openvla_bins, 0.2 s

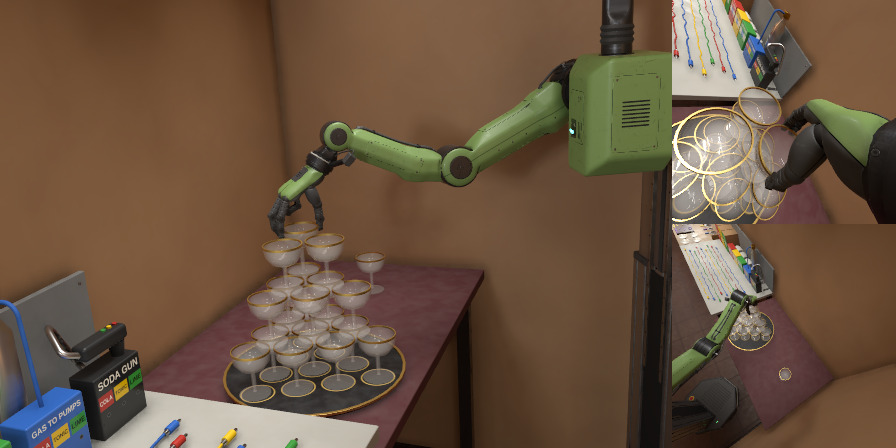R -81 10 1599, 6 94 33, -93 17 -32, 76, tips 15 2 125, 24 93 126, 7 93 125, -10 43 56. Base. Camera 774, -8 -96 -28

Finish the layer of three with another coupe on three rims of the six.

128 133 129 128 128 128 162 128 128 128 128 128 128 128 128 128 128 128 128 128 128 128
